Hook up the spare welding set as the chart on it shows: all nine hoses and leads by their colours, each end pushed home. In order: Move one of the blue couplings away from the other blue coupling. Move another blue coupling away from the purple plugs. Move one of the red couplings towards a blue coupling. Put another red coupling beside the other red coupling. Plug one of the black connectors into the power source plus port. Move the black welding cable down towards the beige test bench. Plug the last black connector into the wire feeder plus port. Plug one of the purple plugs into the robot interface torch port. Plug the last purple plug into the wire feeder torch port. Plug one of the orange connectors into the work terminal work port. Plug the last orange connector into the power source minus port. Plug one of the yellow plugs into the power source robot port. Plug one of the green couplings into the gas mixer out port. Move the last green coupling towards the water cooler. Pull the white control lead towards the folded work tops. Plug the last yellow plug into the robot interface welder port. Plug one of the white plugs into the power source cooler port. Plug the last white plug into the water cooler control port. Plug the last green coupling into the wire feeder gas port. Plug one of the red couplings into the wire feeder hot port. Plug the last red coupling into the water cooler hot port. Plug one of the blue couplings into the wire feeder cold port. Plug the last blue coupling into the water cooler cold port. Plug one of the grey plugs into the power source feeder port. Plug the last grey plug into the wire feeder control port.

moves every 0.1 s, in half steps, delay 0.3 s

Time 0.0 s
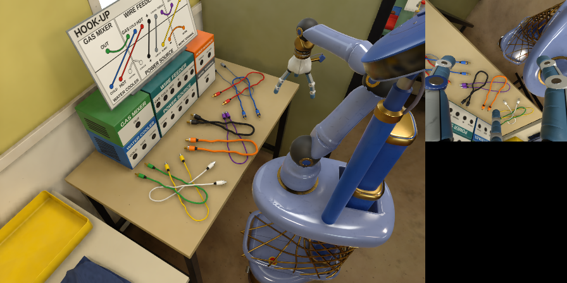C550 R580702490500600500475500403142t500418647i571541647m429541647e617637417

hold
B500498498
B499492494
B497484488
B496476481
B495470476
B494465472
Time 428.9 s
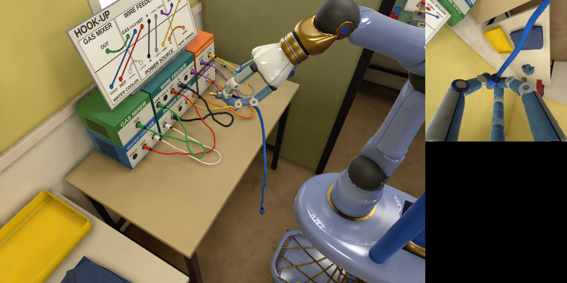C550 R509610375424565495506500400009t500481649i506507646m496508646e626611390

B504500500
B505499500
R498500502 B506499500
B507500500
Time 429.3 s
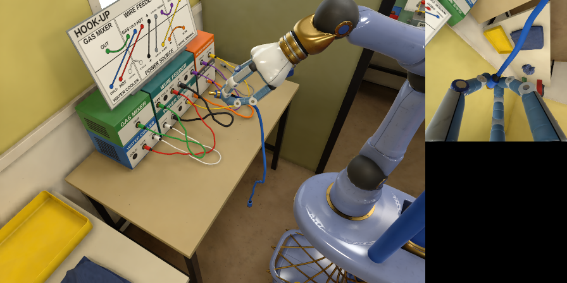C550 R509610376424564495506500400009t500481649i506507646m496508646e626611391

B508500500
B508499500
B509499500
B510499500
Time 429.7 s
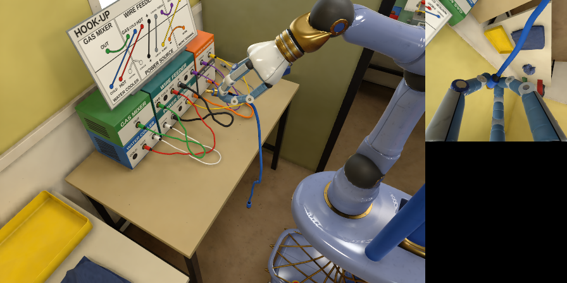C550 R507610377424564495506500400009t500481649i506507646m496508646e623611392

B510499500
B510500500
B511500500
B511499500
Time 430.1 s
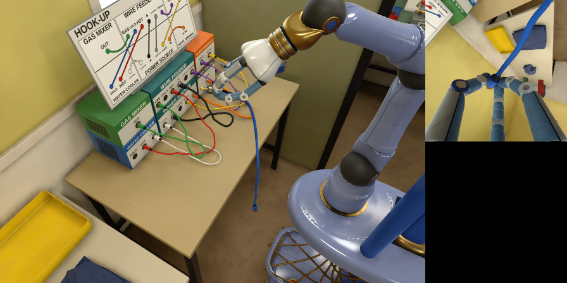C550 R504610380424564495506500400009t500481649i506507646m496508646e620611395

B510499500
B510499500
B511499500
B510499500
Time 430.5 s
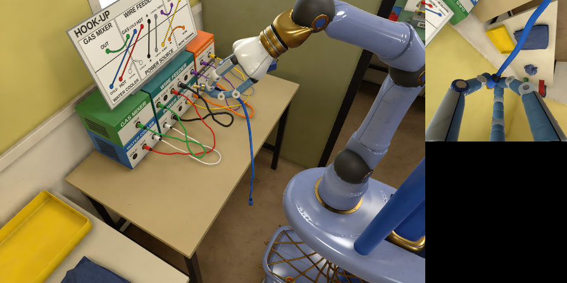C550 R500610382424564495506500400009t500481649i506507646m496508646e616611397

B510500500
B509500500
B508499500
B508499500
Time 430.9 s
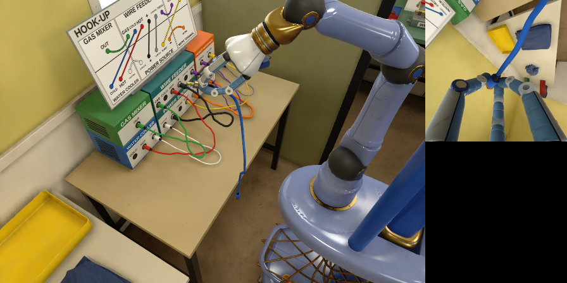C550 R496610385424564495506500400009t500481649i506507646m496508646e613611400

B508500500
B506500500
B505499500
B505499500
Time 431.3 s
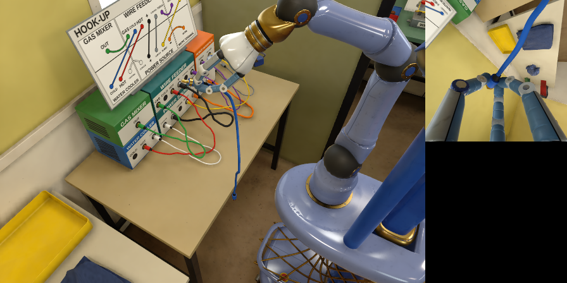C550 R493610387424564495506500400009t500481649i506507646m496508646e610611402

B504500500
B503500500
hold
hold
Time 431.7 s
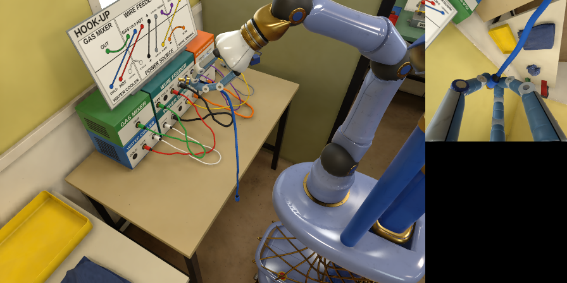C550 R491610389424564495506500400009t500481649i506507646m496508646e608611404

hold
hold
B501500500
hold
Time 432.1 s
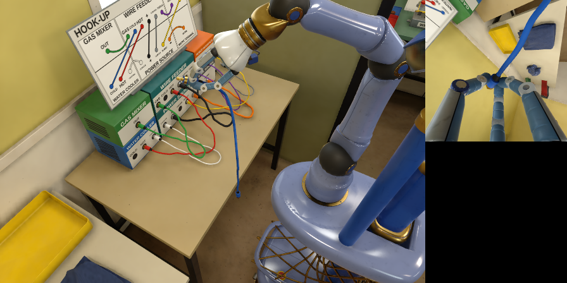C550 R490610389424564495506500400009t500481649i506507646m496508646e607611404

B502500500
B502500500
B502500500
B503500500
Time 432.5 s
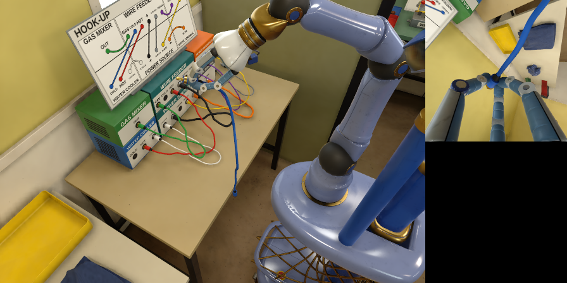C550 R490610389424564495506500400009t500481649i506507646m496508646e607611404

B503500500
B503500500
B504500500
B504499500
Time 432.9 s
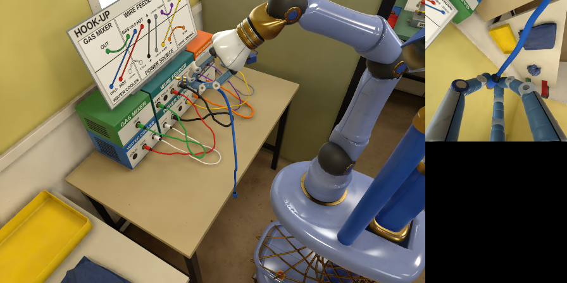C550 R489610390424564495506500400009t500481649i506507646m496508646e606611405

B504499500
B504500500
B505500500
B505500500
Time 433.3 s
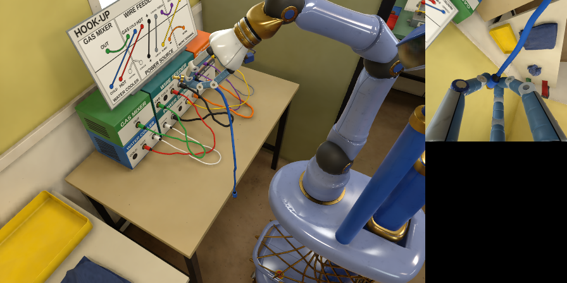C550 R488610391424564495506500400009t500481649i506507646m496508646e605611406

B505500500
B505499500
B505499500
B505500500
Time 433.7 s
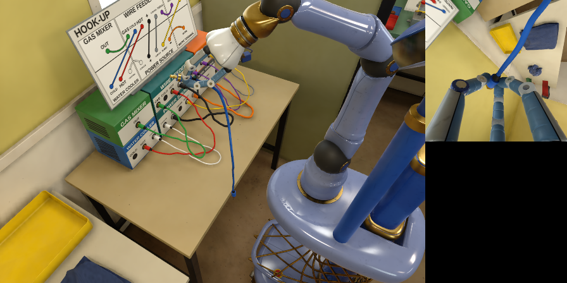C550 R486610391424564495506500400009t500481649i506507646m496508646e603611407

B505500500
B506500500
B506500500
B505499500
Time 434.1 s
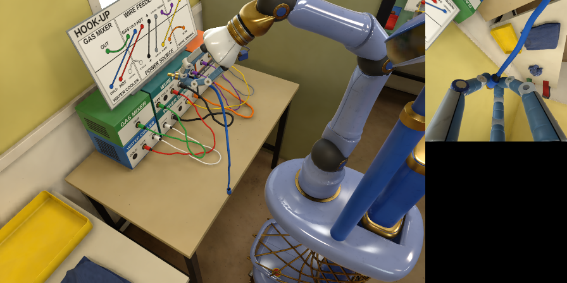C550 R485610393424564495506500400009t500481649i506507646m496508646e601611408

B505499500
B505500500
B505500500
B505500500
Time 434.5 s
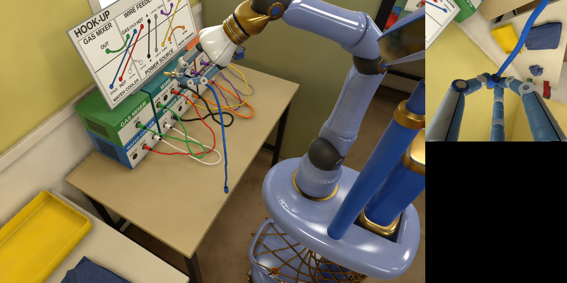C550 R482610394424564495506500400009t500481649i506507646m496508646e599611409

B505499500
B505499500
B505500500
B505500500
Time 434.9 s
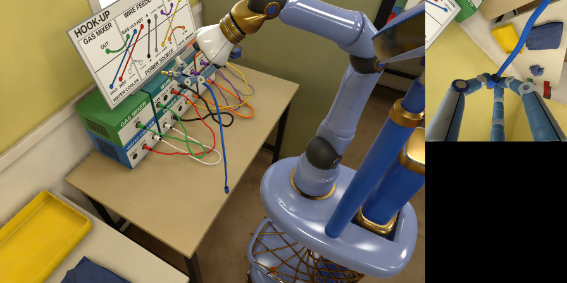C550 R481610395424564495506500400009t500481649i506507646m496508646e597611411

B505500500
B504500500
B503500500
B503499500
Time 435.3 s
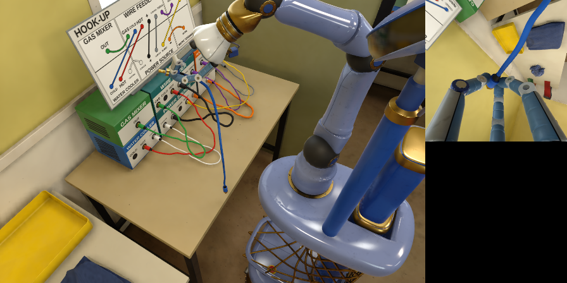C550 R479610397424564495506500400009t500481649i506507646m496508646e595611412

B504499500
B503500500
B503500500
hold
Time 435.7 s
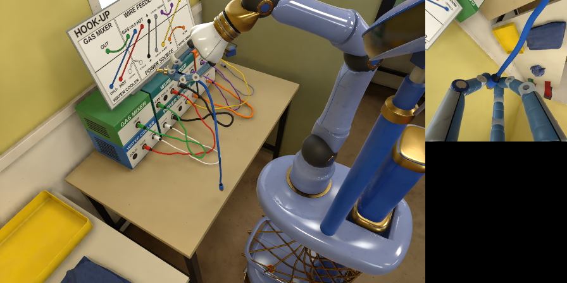C550 R478610398424564495506500400009t500481649i506507646m496508646e594611413

B502500500
hold
B501500500
B501500500
